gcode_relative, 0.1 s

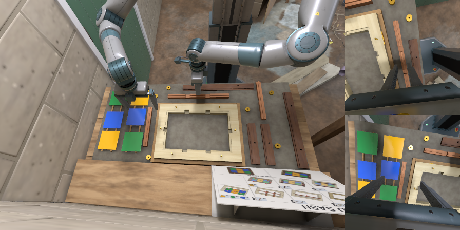R 484 -437 164, 0 0 -100, 0 100 0, 128. L 348 -177 105, 0 1 -100, -100 4 0, 33. Base. Camera 880 -162 881, -44 -15 -89, -8 99 -13

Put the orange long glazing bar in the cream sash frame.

T2 G91 G1 X-1.4 Y0.2 Z-0.5
